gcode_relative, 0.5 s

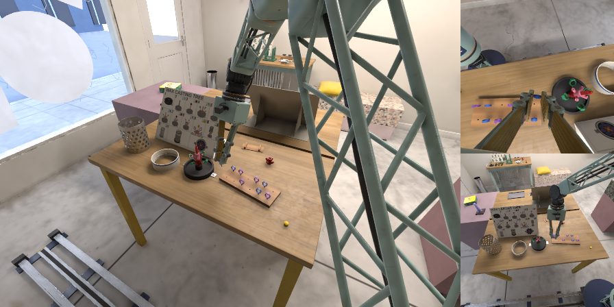R 742 262 133, -26 20 -94, 72 69 -5, 21. Base. Camera 67 212 651, 80 1 -59, 2 -100 0

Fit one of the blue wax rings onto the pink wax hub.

G91 G1 X21.4 Y111.7 Z34.2 A-14.9 B-15.1 C-13.9 S0.3
